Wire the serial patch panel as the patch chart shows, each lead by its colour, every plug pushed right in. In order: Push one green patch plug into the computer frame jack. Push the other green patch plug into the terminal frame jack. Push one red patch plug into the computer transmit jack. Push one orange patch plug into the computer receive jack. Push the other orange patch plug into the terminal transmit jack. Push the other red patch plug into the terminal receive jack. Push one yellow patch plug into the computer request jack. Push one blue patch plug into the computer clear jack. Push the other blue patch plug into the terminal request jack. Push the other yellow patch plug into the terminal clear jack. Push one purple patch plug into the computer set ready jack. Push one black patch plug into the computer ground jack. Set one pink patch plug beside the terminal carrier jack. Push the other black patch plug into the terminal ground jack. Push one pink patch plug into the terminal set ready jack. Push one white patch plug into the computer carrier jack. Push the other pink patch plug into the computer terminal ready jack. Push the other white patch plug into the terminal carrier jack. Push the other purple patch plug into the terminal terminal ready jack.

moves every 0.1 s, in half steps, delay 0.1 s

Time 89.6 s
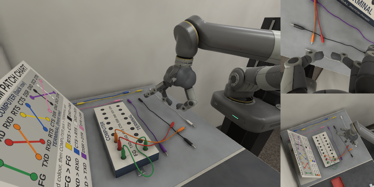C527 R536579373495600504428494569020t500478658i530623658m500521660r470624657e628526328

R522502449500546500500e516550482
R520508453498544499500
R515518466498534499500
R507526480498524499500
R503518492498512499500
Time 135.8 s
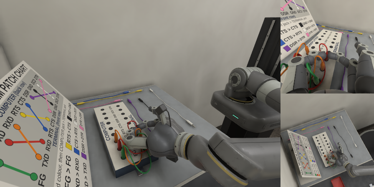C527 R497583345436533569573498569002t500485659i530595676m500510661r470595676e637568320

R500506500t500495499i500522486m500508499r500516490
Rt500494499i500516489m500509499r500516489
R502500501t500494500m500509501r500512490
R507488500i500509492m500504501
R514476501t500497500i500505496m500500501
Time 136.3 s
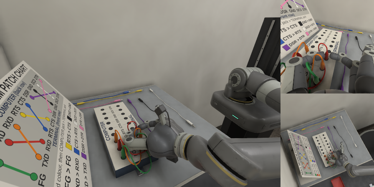C527 R498584345436534569573498568015t500480657i530619662m500518659r470621660e638568320

R528464523t500499500i500504496r500505496
R538458550500500497500t500501501r500505496
R535462575489500487500
R524474586476500475500t500502501r500503497
R516484583470498466500t500502500e492370521
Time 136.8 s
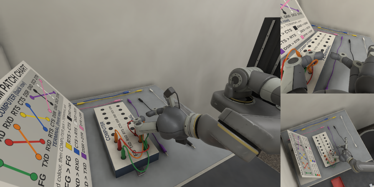C527 R504576352437536568572497569017t500478658i530624657m500518660r470623659e646558321

R512490568468492462500e477380528
R506494556469482460500e472392532
R504494552473474463500e466402537
R502496548475470462500e456410540
R501496546478468462500e444414543
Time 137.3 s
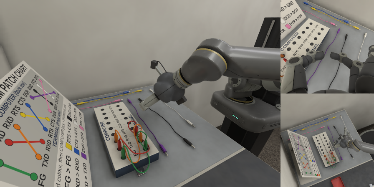C527 R508573371450572547563493577015t500480658i530625657m500518660r470624657e640525329

R501496543483468463500e438406558
R501496540485468462500e435398576
R499498542487468461500e428406586
R498498543489466460500m500499500
R499498542492464460500
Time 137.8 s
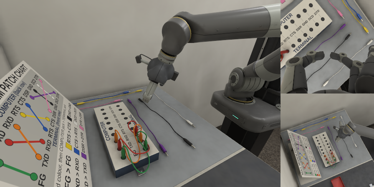C527 R509573384474595518530490595015t500480658i530625657m500518660r470624657e623499347

R499498542495464462500
R498498543498462462500
R497498542501462461500
R495500544504460464500
R497502542508458466500
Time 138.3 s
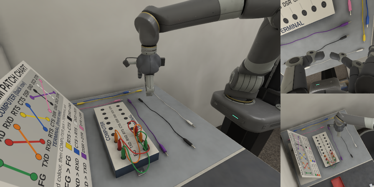C527 R510572396506599511490489599014t500480658i530625657m500517660r470625657e601490366

R498502543510458470500
R497502545510456473500
R496500546510452480500
R495502548508450489500t500501500
R497502552506448495500e516486509
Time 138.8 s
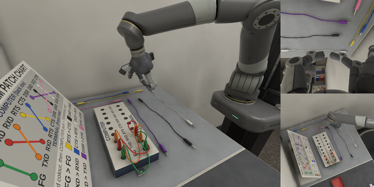C527 R509572409524593527447490584014t500480658i530625657m500517660r470625657e588492372

R494502552501446498500e525476516
R494502550500446500500
R494502550502446501500
R492504551502446501500
R491504553499446502500m500499500
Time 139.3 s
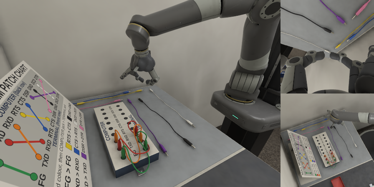C527 R507573423510592538412490546013t500481658i530625657m500517660r470625657e594486378

R490504555499448502500
R489504556500446500500
R486508557500446500500
R482510561499448502500
R479514564500448503500
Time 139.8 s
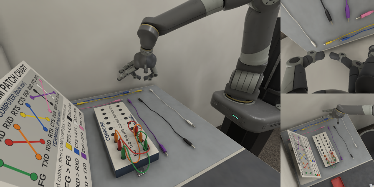C527 R503575439490592537401491495012t500481658i530625657m500517660r470625657e601478392

R472520562500448503500
R473526544500458500500
R476528527500470500500
R485520511499482502500
hold
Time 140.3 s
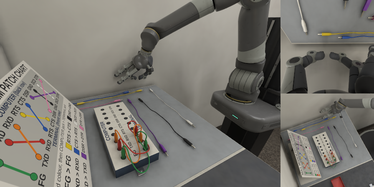C527 R496581452475592530412491454012t500481658i530625657m500517660r470625657e599476402

hold
hold
R505518494500502500500
R509536487500504500500
R505552489
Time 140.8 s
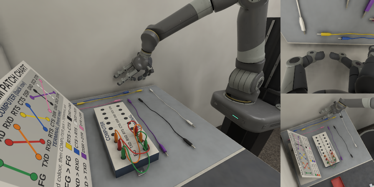C527 R496583452474592528413490452012t500481658i530625657m500517660r470625657e598476403

R502558497500502500500
R502548501500502500500
R502530497500504500500
R509512487500514500500
R515502476500524500500e502508460
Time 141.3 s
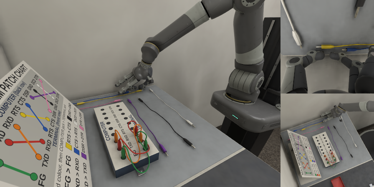C527 R497596451475592530411490455012t500481658i530625657m500517660r470625657e592480400

R520500470502532501500e504510451
R520500465502536501500e503512452
R520500465500536500500e501514454
R522502466500536500500
R521502468500534500500
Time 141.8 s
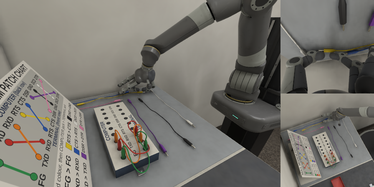C527 R502596443484592536402489483012t500481658i530625657m500516660r470625657e593482388

R520498470500530497500
R514482473500518497500
R509464477500508500500
R508464479497520500500
R508478479493538500500t500499500m500501500
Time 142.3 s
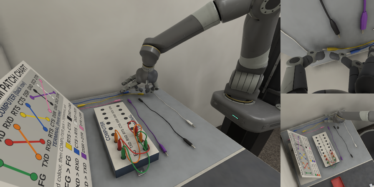C527 R507592435492592538401489505012t500481658i530625657m500517660r470625657e596483381

R505490484491548499500
R505492489490552500500t500498500m500502500
R504492491490554503500
R504492491490554503500m500502500
R504494491492552504500t500499500
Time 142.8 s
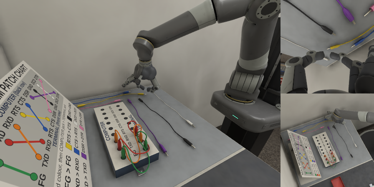C527 R509588430507595531413490549015t500480658i530625657m500518660r470625657e592487378

R503494492492552507500t500499500
R505494494492554507500m500501500e484514491
R503494492492552507500t500498500m500501500e487514491
R503494490494552508500e493510492
R506494492494552508500t500498500m500502500e496508492
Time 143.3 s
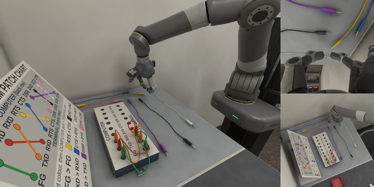C527 R510586427514597518450491586018t500479658i530625657m500520660r470625657e587491376

R505492494496552509500
R502492494496552509500t500498500
R501492498497552510500
R498492506499552509500m500501500
R496494509500552510500
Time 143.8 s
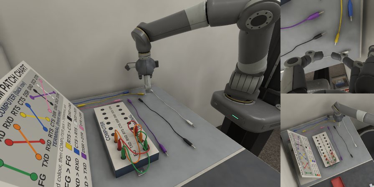C527 R511584425511599508500492600022t500476658i530625657m500521660r470625657e587493373

R493496512500552510500t500498500m500502499
R493498512501552508500e486526475
R492500514504550508500t500499500m500501500
R490500517502536507500
R491498523502520504500
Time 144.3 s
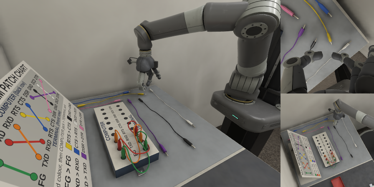C527 R509583429505600505550493586025t500475658i530625657m500523660r470625657e584499367

R494500518500508503500
hold
R500500500500500500500
hold
R497496500
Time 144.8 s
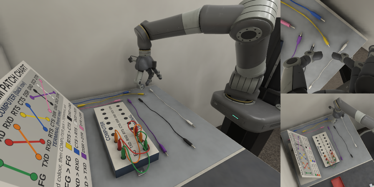C527 R508583432503600505558494581025t500475658i530625657m500523660r470625657e582500367

R492482501
R485474504500502500500
R481496506500504500500
R484522505500504500500
R490522503
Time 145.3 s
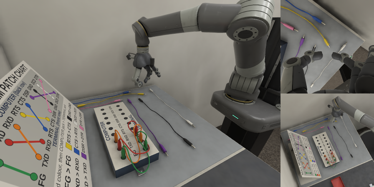C527 R505580433504600505559494580025t500475658i530625657m500523660r470625657e580501369

hold
hold
hold
R494518505500498500500
R489540509500496500500
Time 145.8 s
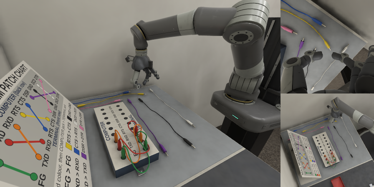C527 R504583433504600505560494580025t500475658i530625657m500523660r470625657e578502369

R487556511
R490560507500498500500
R494548505
R498530503
R500512500
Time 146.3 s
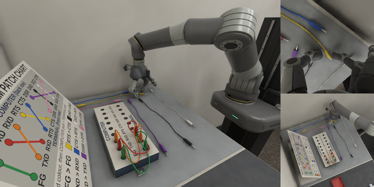C527 R501597435504600505558494581025t500475658i530625657m500523660r470625657e572508369

hold
hold
Rt500504501m500496500
Rm500495500
Rt500504501m500495500
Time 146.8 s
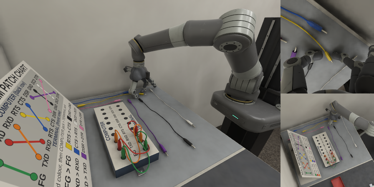C527 R501598435504600505558494581022t500476657i530625657m500522660r470625657e572509369

Rt500504501m500495500
Rm500495500
Rm500495500
Rt500504500m500495500
Rm500495500
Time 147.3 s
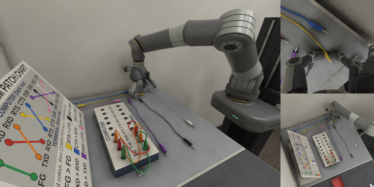C527 R500598435503600505558494581012t500480658i530625657m500515660r470625657e572508369

Rt500504500m500499500
Rt500500499i500499501m500497498
Rt500502498i500495504m500495496r500496504
Ri500494505r500493506
Ri500493506m500495498r500493506
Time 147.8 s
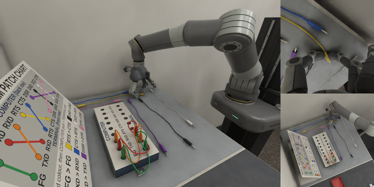C527 R501598435504600505558494581006t500482657i530622659m500511659r470623658e572509369

R502500501t500503499i500494505r500495504
Ri500493505m500496499r500494505
Rt500504499i500492506m500495498r500492505
Rt500503500i500492505m500496499r500492506
Rt500502500i500492505m500497499r500495503
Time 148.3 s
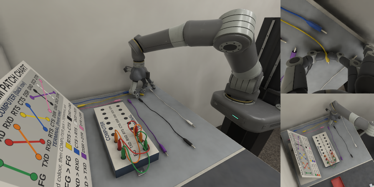C527 R501598435504600505558494581004t500482657i530612667m500510659r470612667e572509369

Ri500492505r500494504
Rt500502499i500492505m500496498r500496503
Ri500492505r500494504
Ri500494503r500498501
Rt500503499i500497501r500502498
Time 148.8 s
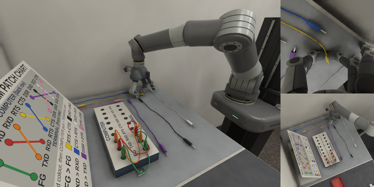C527 R501598436504600506558493581004t500482657i530606670m500510660r470608670e572509369

Rt500504499i500498501m500495498r500502499
Rm500494497r500498501
Rt500504498i500496502m500493497
Rt500505498i500495503m500492496r500499500
Ri500495503m500491496r500497501
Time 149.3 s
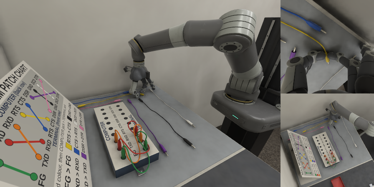C527 R501598435504600506558493581004t500483657i530606670m500510660r470608670e572509369

R500492497t500506497i500497502m500490495r500497502
R501480496499498502500i500498501r500496502
R506454492499496502500t500507497m500489494
R509426487500492500500i500498501r500496502
R514404481500476500500t500505498i500495503m500491496r500494503e546450511
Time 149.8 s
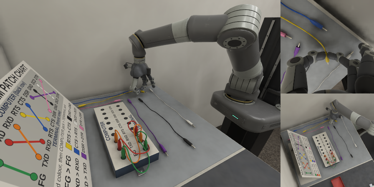C527 R502591434503600506556493582003t500484657i530604672m500510660r470604672e574506369

R516394477498458499500t500506497i500493504m500489494r500493503e557438520
R518396476498450499500t500507496i500494503m500487493r500494503
R515402479498446499500t500509495i500496502m500486491r500496502
R514410478500444497500i500497501m500484490
R514414478501446498500t500511494i500499501m500483489
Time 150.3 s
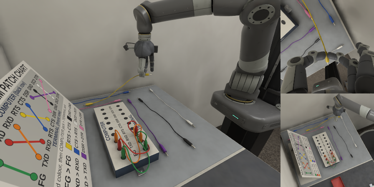C527 R506563428501600506517494598002t500484658i530597675m500510660r470596675e590489375

R514418478498446499500
R514422478498446499500i500501500m500482489r500501500
R511424478500446497500t500512493m500481488r500501500
R512424477500448497500i500499500r500499500
R510424475498448499500
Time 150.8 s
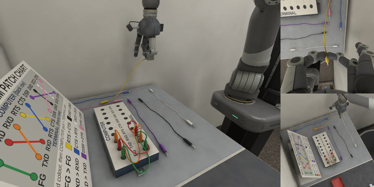C527 R510540421498600506464494593002t500484658i530596676m500510660r470597676e604478388

R510424475498446499500e519488531
R509424474501446498500e511492523
R507424470501446498500e505494521
R506424465498446499500e495498514
R504430454497448498500
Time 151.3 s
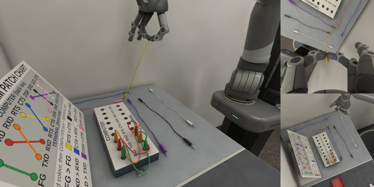C527 R512518414495600505422493562002t500484658i530595676m500510660r470595676e610474397

R495462435493448502500
R487498419486450505500
R482530415476454505500
R473556418468460506500
R468572425461476506500
